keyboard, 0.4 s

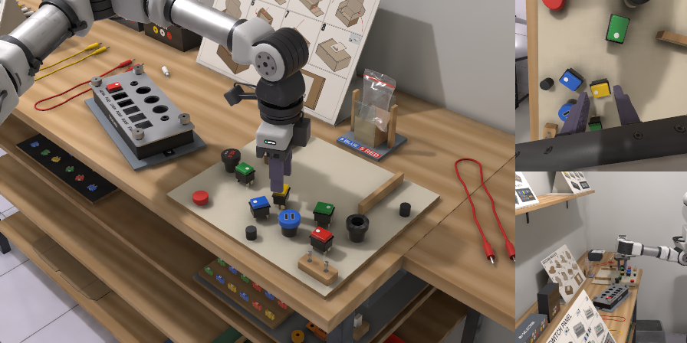R 13 668 878, -1 100 1, 30 0 95, 37. Base. Camera 736, -2 60 80, 100 4 0

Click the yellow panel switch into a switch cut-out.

> a1 f18 w1
